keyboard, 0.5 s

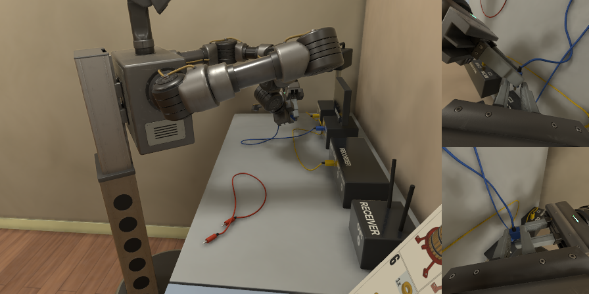R 236 432 1193, 48 61 63, -3 -71 70, 20. L 258 431 1202, 3 71 -71, -3 71 71, 22. Base. Camera 1391, -3 41 91, 100 7 0

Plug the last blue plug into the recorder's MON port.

R> x20 L> a1 r19 w19 z5
